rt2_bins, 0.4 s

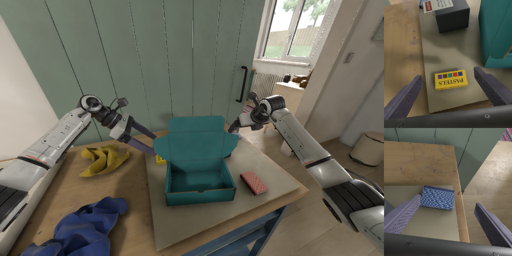R 748 -293 86, 66 1 -75, 10 -99 7, 113. L 638 133 95, 14 -67 -73, -98 -21 0, 107. Base. Camera 160 -5 450, 86 -5 -51, -6 -100 0

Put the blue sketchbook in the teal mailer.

0 144 142 132 136 143 131 30 128 128 128 128 128 128 42 128 128 128
